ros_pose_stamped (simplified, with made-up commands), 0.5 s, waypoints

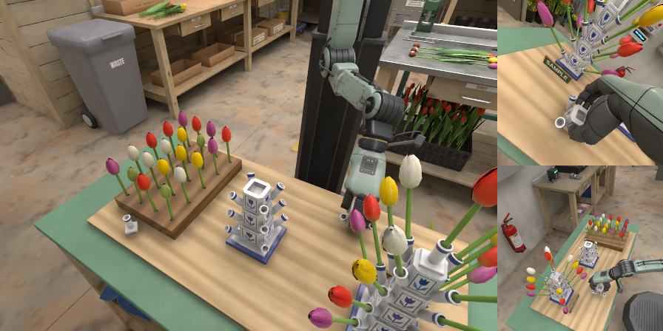R 505 179 877, 0 0 -100, 100 0 0, 48, tips 20 24 148, 31 91 150, 8 91 149, -13 49 78. Camera 1029 113 1431, -68 -32 -66, -41 91 -2
pose: {position: {x: 0.5046, y: 0.1794, z: 0.8768}, orientation: {x: 0.708, y: 0.707, z: -0.001, w: 0.000}}
gripper: {position: 0.0483}
thumb: {thumb_x: 0.0199, thumb_y: 0.0238, thumb_z: 0.1483}
index: {index_x: 0.0306, index_y: 0.0911, index_z: 0.1497}
middle: {middle_x: 0.0079, middle_y: 0.0914, middle_z: 0.1491}
ring: {ring_x: -0.0133, ring_y: 0.0486, ring_z: 0.0783}

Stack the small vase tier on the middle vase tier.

pose: {position: {x: 0.5048, y: 0.1795, z: 0.8745}, orientation: {x: 0.708, y: 0.707, z: 0.000, w: 0.000}}
gripper: {position: 0.0462}
thumb: {thumb_x: 0.0196, thumb_y: 0.0232, thumb_z: 0.1488}
index: {index_x: 0.0306, index_y: 0.0865, index_z: 0.1502}
middle: {middle_x: 0.0078, middle_y: 0.0876, middle_z: 0.1497}
ring: {ring_x: -0.0133, ring_y: 0.0485, ring_z: 0.0800}
